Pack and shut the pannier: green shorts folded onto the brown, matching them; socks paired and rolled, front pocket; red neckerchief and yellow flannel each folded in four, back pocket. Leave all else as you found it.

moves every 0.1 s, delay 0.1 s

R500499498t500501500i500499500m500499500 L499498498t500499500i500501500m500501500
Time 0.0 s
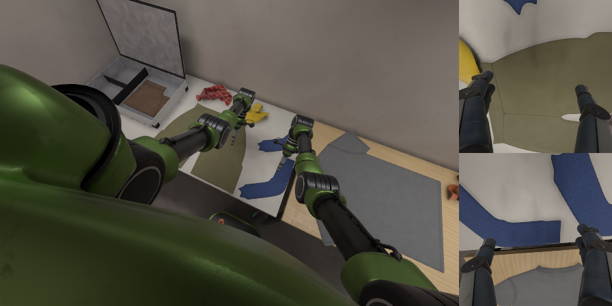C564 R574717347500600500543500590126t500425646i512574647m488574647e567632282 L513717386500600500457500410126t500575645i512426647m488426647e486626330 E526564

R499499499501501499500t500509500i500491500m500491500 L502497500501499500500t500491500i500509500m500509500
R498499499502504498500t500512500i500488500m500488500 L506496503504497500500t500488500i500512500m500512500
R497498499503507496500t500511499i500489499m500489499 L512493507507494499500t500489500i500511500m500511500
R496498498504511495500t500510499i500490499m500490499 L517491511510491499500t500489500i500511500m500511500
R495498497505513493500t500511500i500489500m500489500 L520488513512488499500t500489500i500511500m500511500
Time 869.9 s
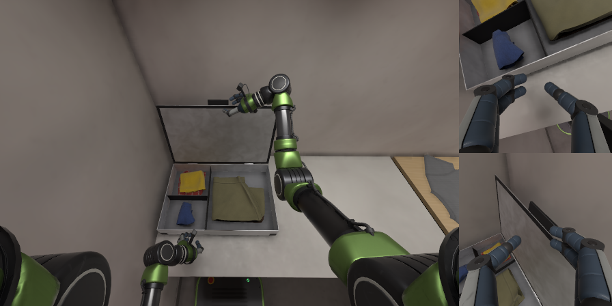C552 R501619410435551556554480582046t500468646i512531647m488531647e552625316 L460716292499586550589524460028t500523645i512478647m488478647e451641188 E500552

hold
R500497502
R500495506
R500493512
R499494515
R499494518
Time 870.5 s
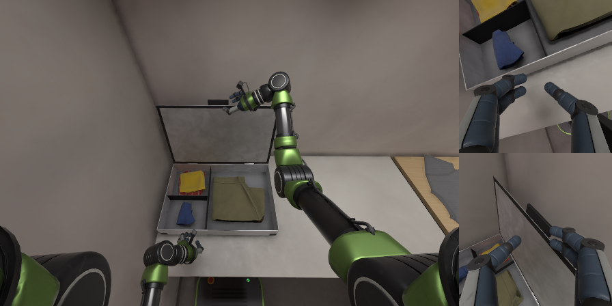C552 R501618413435551556554480582046t500468646i512531647m488531647e552623318 L460716292499586550589524460028t500523645i512478647m488478647e451641188 E500552

R498495520
R496497521
R495499521
R492503520
R490506519
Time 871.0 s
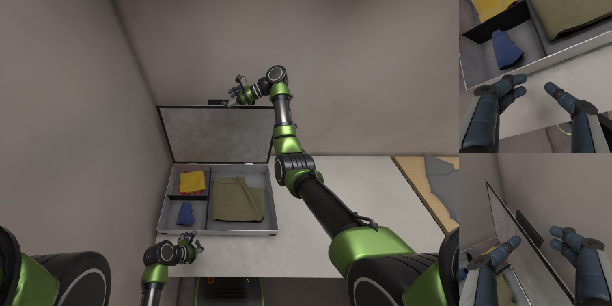C552 R499617422435551556554480582046t500468646i512531647m488531647e551615323 L460716292499586550589524460028t500523645i512478647m488478647e451641188 E500552

R488509514
R487510508
R486511503
R484513499
R484513497
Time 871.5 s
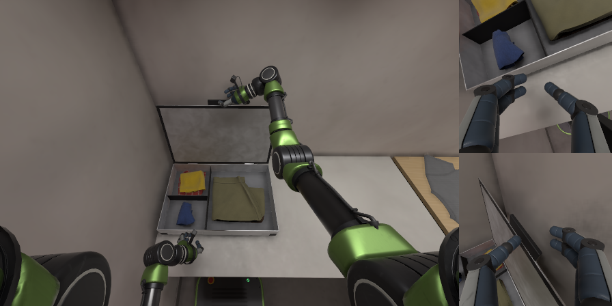C552 R493622427435551556554480582046t500468646i512531647m488531647e548609326 L460716292499586550589524460028t500523645i512478647m488478647e451641188 E500552

R486514496
R489511496
R491509497
R494504497
hold
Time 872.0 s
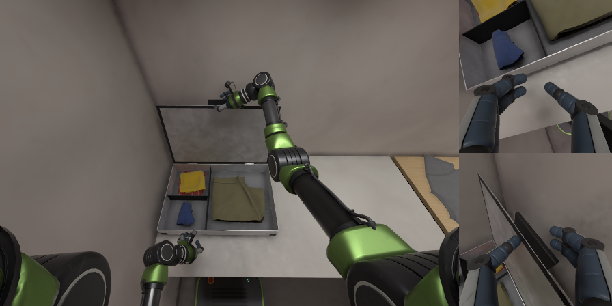C552 R488627426435551556554480582046t500468646i512531647m488531647e546611325 L460716292499586550589524460028t500523645i512478647m488478647e451641188 E500552

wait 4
R501499499
hold
R501499498
R501499498
hold
hold
Rt500505500i500496500m500496500
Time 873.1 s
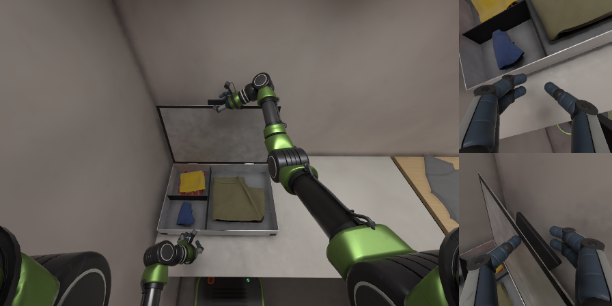C552 R488627426435551556554479582046t500468646i512531647m488531647e546611325 L460716292499586550589524460028t500523645i512478647m488478647e451641188 E500552

R500498498t500512500i500488500m500488500
Rt500512500i500488500m500488500
R500497498t500512500i500488500m500488500
R500497497499500500500t500504499i500497499m500497499
Rt500505498i500498499m500498499
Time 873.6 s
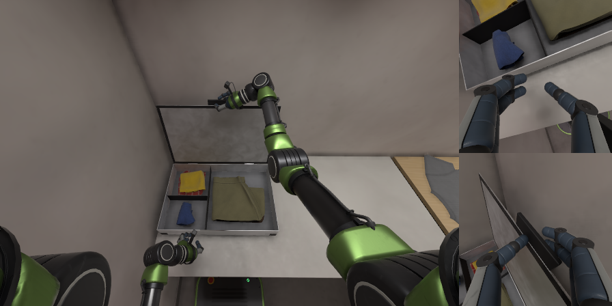C552 R488626426435551556554480582020t500481646i512517647m488517646e546611325 L460716292499586550589524460028t500523645i512478647m488478647e451641188 E500552

R501497498t500506498i500496499m500496499
Rt500506498
hold
Rt500505498i500498499m500497499
Rt500506498i500498499m500496499
Rt500506498i500498499
Rt500507498i500497499m500495499
Rt500507498
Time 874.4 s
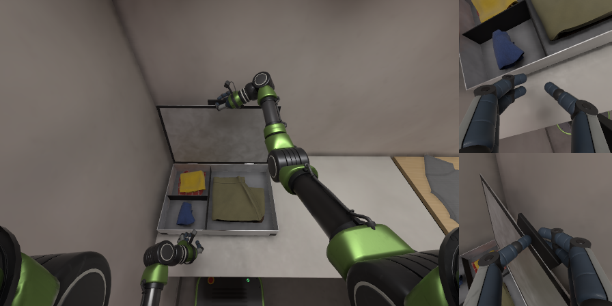C552 R488626425434552555554480582011t500486644i512513645m488514646e546611325 L460716292499586550589524460028t500523645i512478647m488478647e451641188 E500552

Rt500508497i500496499m500495498
R500499499t500509497i500495499m500494498
Rt500510496i500495498m500493498
Rt500511496i500494498
Rt500512496m500493498
Rt500512495i500493497
R500498497502501500500m500492497
R500498494503501500500t500511496m500493498
R500497488505502501500
R500496481506501501500
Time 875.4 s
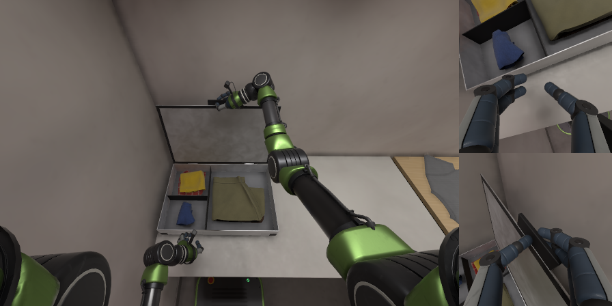C552 R488626425434551555553479582009t500487644i512512645m488513645e546611324 L460716292499586550589524460028t500523645i512478647m488478647e451641187 E500552

R500496475507501500500i500494498
R500496470508501500500
R500496465509501500500t500510496
R500497461510501500500m500494498
R499498459511500500500t500509497
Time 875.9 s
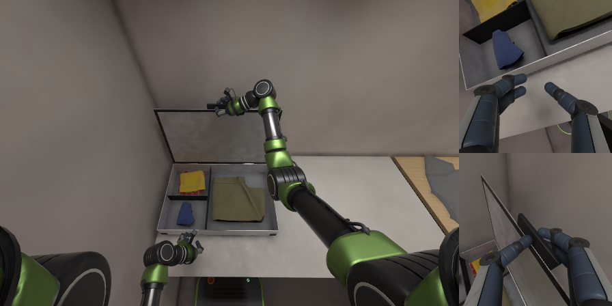C552 R488624414434545560553472580009t500486644i512512645m488513645e546624316 L460716292499586550589524460028t500523645i512478647m488478647e452641188 E500552

R499499458511500500500m500494499
R499501458512500501500
R499502458512500501500
R499504458511500500500t500508497i500495498
R499505458511500500500m500495498
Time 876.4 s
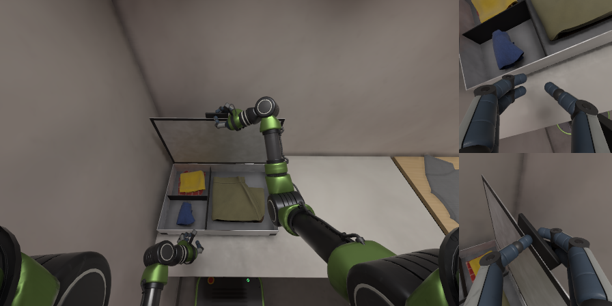C552 R488625398434535566553460575010t500486644i512512645m488514646e547639301 L460716292499586550589524460028t500523645i512478647m488478647e451641188 E500552

R499506459511500500500t500507497 L500500499
R499508460511500500500i500496498m500496499
R499509460511500500500
R499510460511500500500t500508497i500495498
R500511460511499500500i500494497m500494498
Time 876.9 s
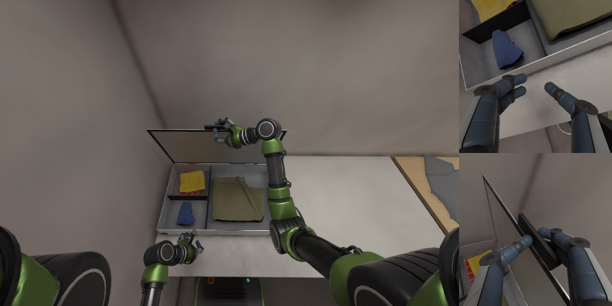C552 R488627381433525570552449568009t500487644i512512645m488514645e549649285 L460716292499586550589524460028t500523645i512478647m488478647e451641188 E500552

R500513461510498500500t500509497i500493497
R500514462510497499500
R500515462509496499500
R500516463509496499500
R500517463508496499500
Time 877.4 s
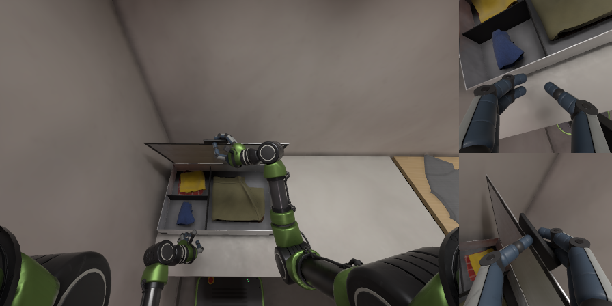C552 R488633364430515570549438562008t500487644i512512645m488512645e553657263 L460716293499586550589524460028t500523645i512478647m488478647e451641189 E500552

R500518464508496498500
R500519464508496498500t500507498i500494498m500497500
R500520465509496498500
R500522466509497498500t500506498i500495498
R499523467509497497500t500505498m500498499
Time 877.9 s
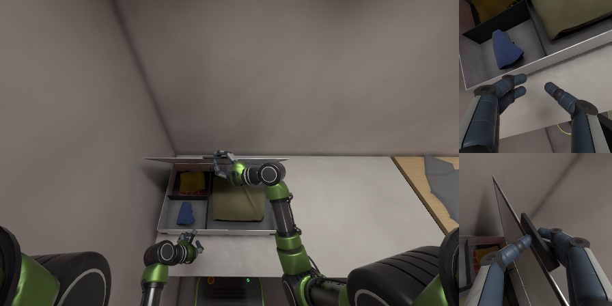C552 R488641351427510568544431557007t500487644i512512645m488512646e556659250 L460716293499586550589524460028t500523645i512478647m488478647e451641189 E500552

R499524468508497497500t500503499i500497499m500500499
R500525469508496497500t500502499i500498499m500501500
R500525469508496497500i500498500
R500526471508497497500m500499500
R499525473508497497500t500504499m500498499
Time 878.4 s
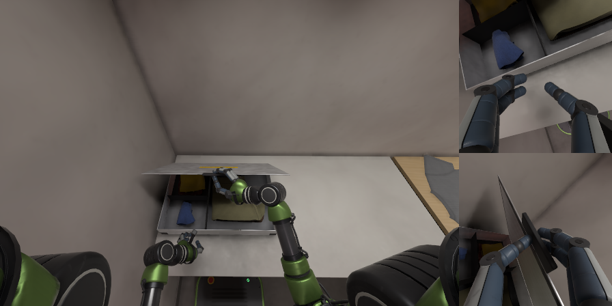C552 R488652337424505565538422550008t500487644i512511645m488512645e562658230 L460716293499586550589524460028t500523645i512478647m488478647e451641189 E500552

R499523476507498497500i500498499
R500521480507498498500
R500517484505498498500m500499500
R500513489504498499500
R499509492503499499500i500499500
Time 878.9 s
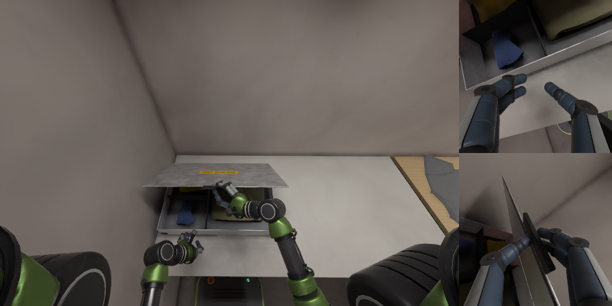C552 R488660329422501563534417544007t500487644i512511645m488511645e565655221 L460716293499586550589524460028t500523645i512478647m488478647e451641189 E500552

Rt500503499
Rm500501500
Rt500502500
Ri500500499
Ri500501500
Rt500501500m500501501
R501501499500499499500t500502499i500501501
R502503497
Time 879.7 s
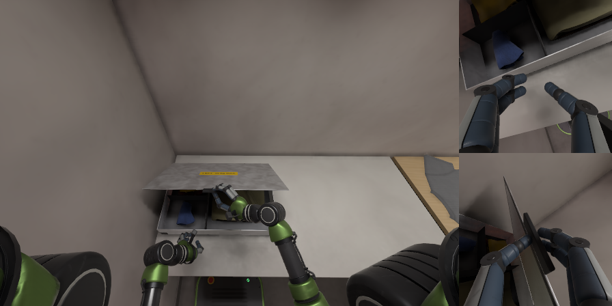C552 R488661328422501562533416543009t500486645i512512645m488513646e566655220 L460716293499586551589524460028t500523645i512478647m488478647e451641189 E500552

R502508494501499498500t500498501i500502502m500501501
R501512490503499498500
R501514489504499498500
R500511492503499499500
hold
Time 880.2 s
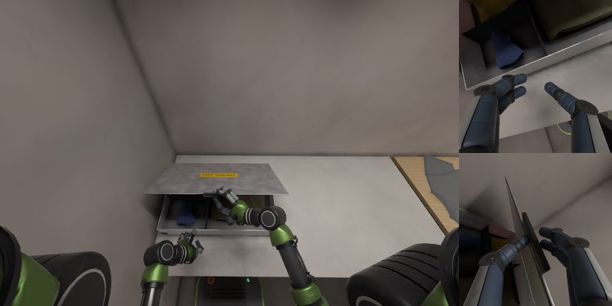C552 R489666324421501561530414540015t500482646i512514647m488514647e567654216 L460716293499586551589524460028t500523645i512478647m488478647e451641189 E500552

Rt500503499
Rt500504499
R500500501
Rt500504499
hold
Rt500505499
Rt500505498
Rt500505498
R500501499501500500500t500505498
R500504497502499500500t500505498
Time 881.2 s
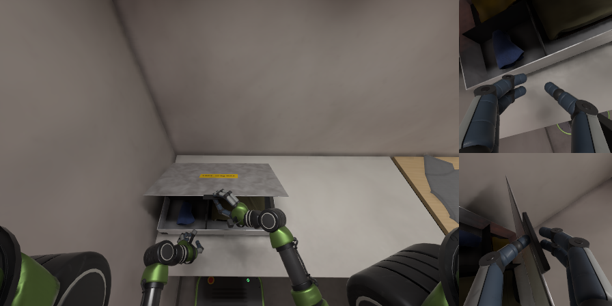C552 R489667324421501561530414540013t500484646i512514647m488514647e568654216 L460716293499586551589524460028t500523645i512478647m488478647e451641189 E500552

R500509494503499499500t500505498
R500513491504499499500
R500518487505499498500
R501523484506499497500t500505499
R501527483507498497500
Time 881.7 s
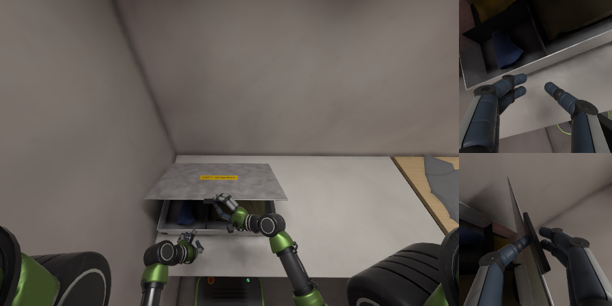C552 R488672320420499559528411536013t500485645i512514647m488514647e569653214 L460716293499586550589524460028t500523645i512478647m488478647e451641189 E500552

R501530481507498496500
R500532482507498496500
R500533482508498496500
R500534482508498496500
R501534483508498496500
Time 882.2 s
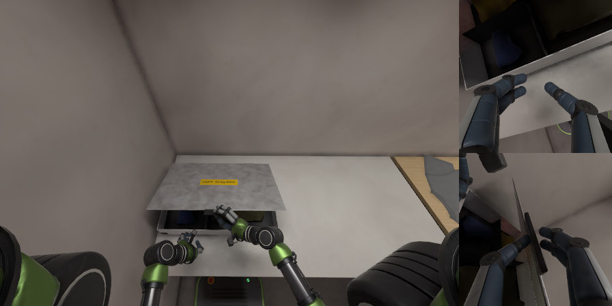C552 R488684313418497557522406527013t500484646i512514647m488514647e573651210 L460716293499586550589524460028t500523645i512478647m488478647e451641189 E500552

R501535484508499496500t500506498
R501536485508499496500
R500535487507499496500
R500534488507499496500
R500532490507499496500
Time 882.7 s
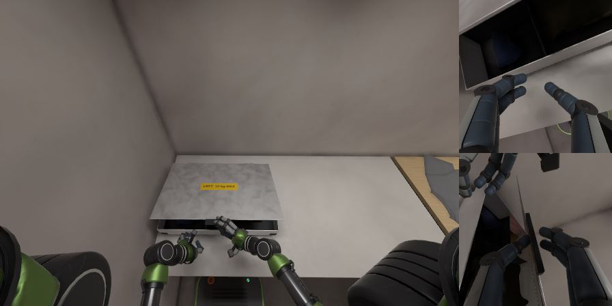C552 R488699307417495555517403517013t500485646i512514647m488514647e576650210 L460716293499586550589524460028t500523645i512478647m488478647e451641189 E500552

R501532491507499496500
R500530492506499496500
R500529493506499496500
R500526495505500497500
R501524496505500497500
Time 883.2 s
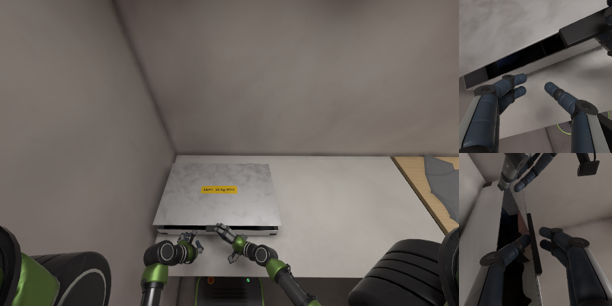C552 R488713303416494553511401507012t500485646i512514647m488514647e577652214 L460716293499586550589524460028t500523645i512478647m488478647e451641189 E500552

R500521497504500498500t500506497
R501519497504500498500
R500517497503500498500
R501515498503500498500
R501512499
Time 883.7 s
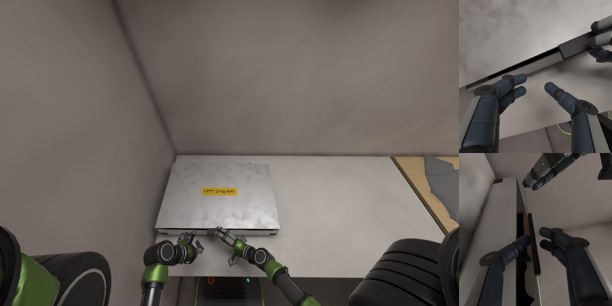C552 R488721302415493553509400501012t500485645i512514647m488514647e576653218 L460716293499586550589524460028t500523645i512478647m488478647e451641189 E500552

R501510499502500499500
R501508498502500499500
R500507499
R500506499502500499500t500505499
R500505499
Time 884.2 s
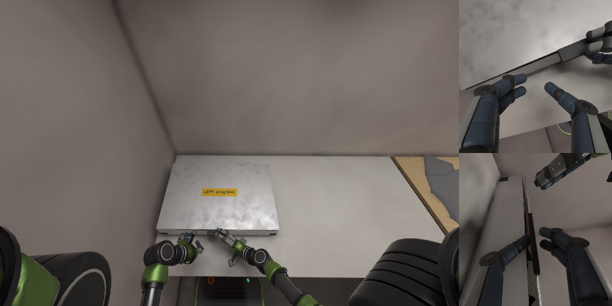C552 R488725302415493553507400499012t500485645i512514647m488514647e575654220 L460716293499586550589524460028t500523645i512478647m488478647e451641189 E500552

R501505499501500499500
R500505499501500499500
R500504500
R500504500
R500504500501500500500
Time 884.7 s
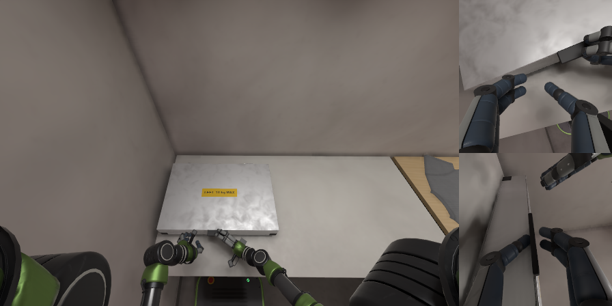C552 R488727302415493553506400497012t500485646i512514647m488514647e574654221 L460716293499586550589524460028t500523645i512478647m488478647e451641189 E500552

R500504499
R500504499501500499500
R501504499501500499500t500502499
hold
Rt500498501
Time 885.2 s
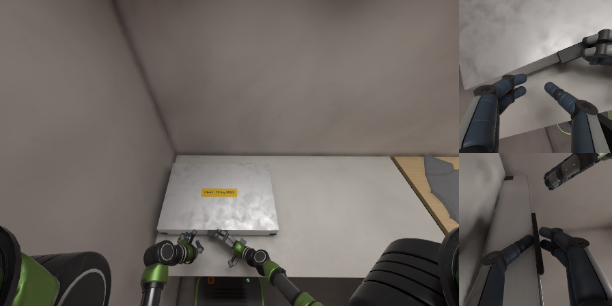C552 R488728302415493552506400496008t500489644i512514647m488514647e574655223 L460716293499586551589524460028t500523645i512478647m488478647e451641189 E500552

R500501500t500496501
Rt500496501i500500499
Ri500499499
Rm500499499
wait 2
R502500497t500494500i500505499m500505499 Lt500506500i500494500m500494500
R505500494t500485500i500515499m500516499 Lt500514500i500485500m500486500
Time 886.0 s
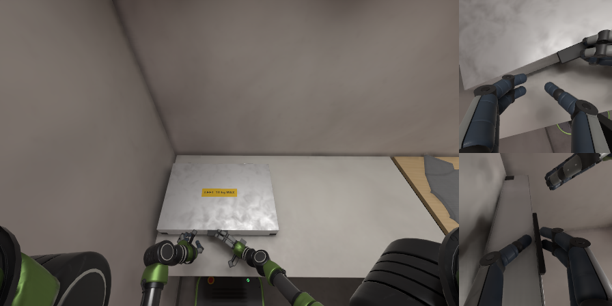C552 R488729302415493552506400496013t500485645i512515647m488515647e574655223 L460716293499586551589524460028t500523645i512478647m488478647e451641189 E500552

R509499490t500478500i500524499m500524499 Lt500521500i500478500m500478500
R512498488t500475500i500526500m500526500 Lt500525500i500474500m500474500
R515498486t500474500i500526501m500526501 Lt500527500i500473500m500473500
R516497486t500473500i500526501m500525501 Lt500524500i500478500m500473499
R517495488t500473500i500524500m500526500 Lt500519500i500479499m500479499
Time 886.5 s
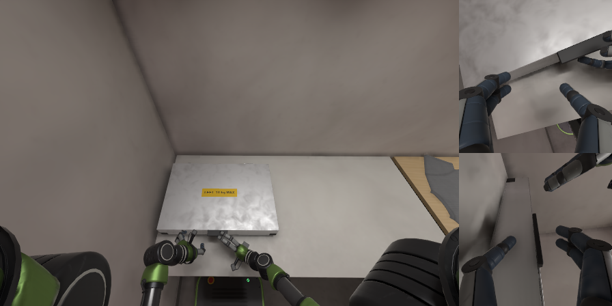C552 R493728298415493552505400496081t500451646i512548647m488549647e576653218 L460716293499586551589524460096t500557646i512444648m488444647e451641189 E500552

R517492489t500478499i500521499m500518500 Li500486499m500487499
R517488491m500512499 Lt500508499i500492499
R516484493m500506499 Lm500498500
R514482495t500499500
R512481497
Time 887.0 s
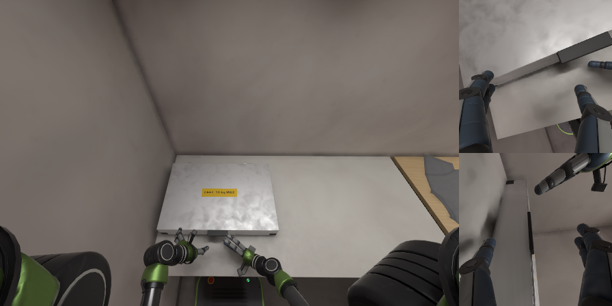C552 R500724294415493552505400496126t500425645i512574646m488573646e574650208 L460716293499586551589524460126t500575645i512426646m488426646e451641189 E500552

R510482498m500501500
R508483499
R506485500
R504488500
hold
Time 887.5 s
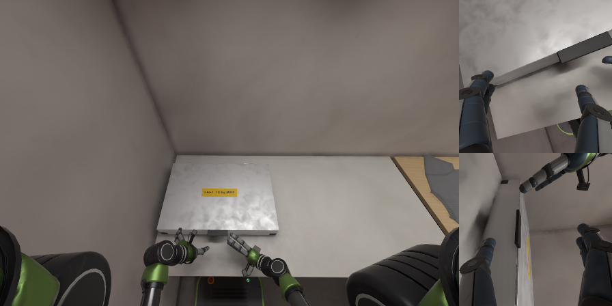C552 R503717293415493552505400496126t500425645i512574646m488574646e570647201 L460716293499586551589524460126t500576645i512426646m488426646e451641189 E500552

R500496500
hold
hold
hold
hold
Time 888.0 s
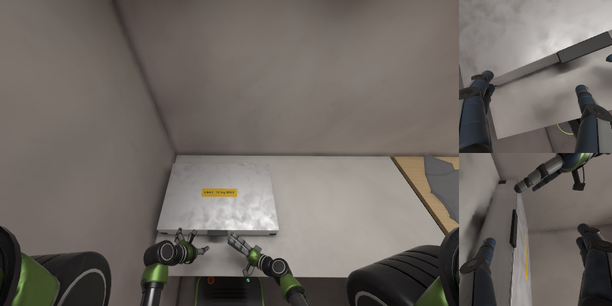C552 R504716293415493552505400496126t500425645i512574646m488574646e570646200 L460716293499586551589524460126t500576645i512426646m488426646e451641189 E500552

hold
R500501501 L500500501
R499501502
hold
L500501501
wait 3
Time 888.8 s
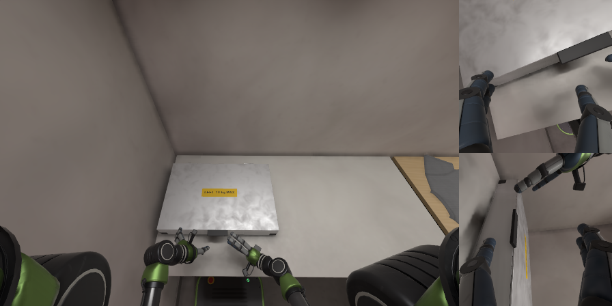C552 R503716293415493552505400495126t500425645i512574646m488574646e570647200 L460716293499586551589524460126t500576645i512426646m488426646e451641189 E500552

B499500500
B492500500
B479500500
L500499498 B464500500
B453500500
B446500500
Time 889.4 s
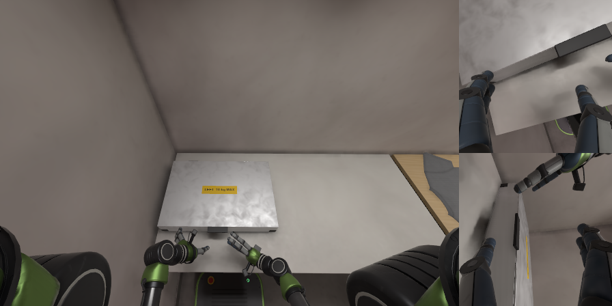C552 R503716292415493552506400496126t500425645i512574646m488574646e570646197 L460716291499587550589524460126t500575645i512426646m488426646e451641185 E500552

B445500500
B449500500
B458500500
B470500500
B486500500
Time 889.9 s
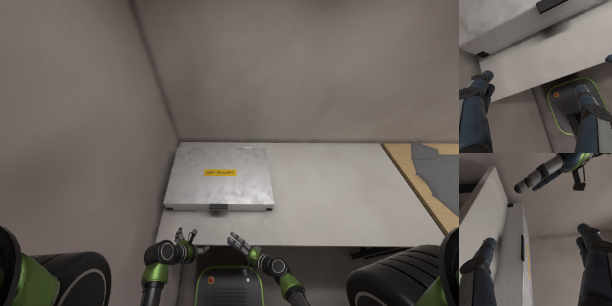C551 R503716295415493552505400495126t500425645i512574646m488574646e570647203 L460716295499586551589524460126t500575645i512426646m488426646e451641192 E500552

hold
hold
B499500500
hold
hold
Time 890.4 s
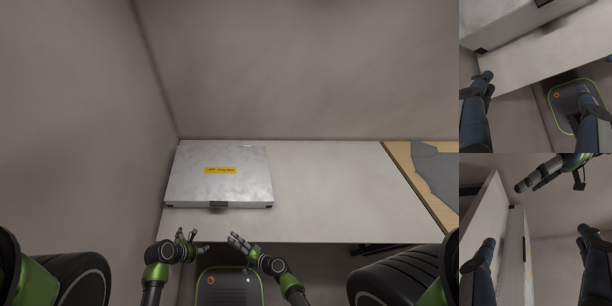C552 R503716293415493553505400496126t500425645i512574646m488574646e570647199 L460716293499586550589524460126t500575645i512426646m488426646e451641188 E500552

hold
hold
hold
hold
hold
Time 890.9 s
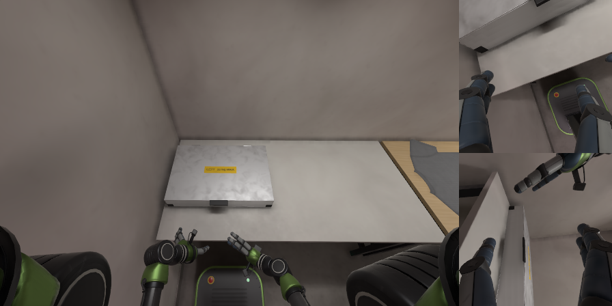C551 R503716294415493552505400495126t500425645i512574646m488574646e570647201 L460716293499586551589524460126t500575645i512426646m488426646e451641190 E500552

hold
hold
hold
hold
hold
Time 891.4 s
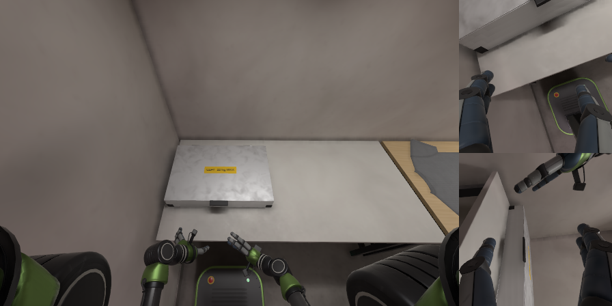C552 R503716294415493552505400495126t500425645i512574646m488574646e570647201 L460716293499586551589524460126t500575645i512426646m488426646e451641189 E500552

done
